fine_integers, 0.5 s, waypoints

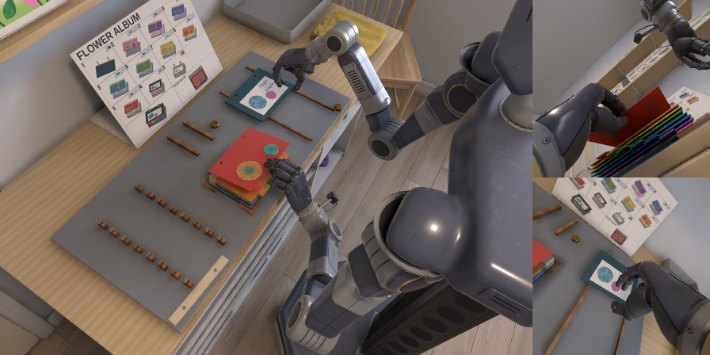R 520 -262 128, 0 0 -100, 100 -1 0, 30, tips 15 24 124, 23 69 125, 7 69 125, -10 40 66, -22 39 59. L 422 -8 96, 100 -4 -1, 0 12 -99, 0, tips 14 -42 123, 21 -53 125, 5 -51 125, -10 -43 56, -22 -42 51. Base. Camera 161 547 941, 24 -51 -83, -85 -53 7
51983,-26174,12828,22308,22108,58,2965,1477,2426,12423,2347,6887,12529,654,6895,12507,-980,4022,6592,-2159,3944,5935,42209,-816,9606,-11022,13023,-11474,0,1425,-4151,12308,2140,-5292,12470,526,-5106,12462,-1048,-4306,5578,-2196,-4169,5053,0,0,0

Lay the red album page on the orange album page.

51973,-26179,12832,22306,22107,58,2962,1454,2493,12436,2345,6892,12528,653,6875,12557,-985,4015,6549,-2142,3945,5942,42263,-799,9115,-10998,12993,-11455,46,1458,-7355,10513,1950,-3556,11618,479,-3314,11277,-1070,-4336,5559,-2155,-4166,5049,0,5,2
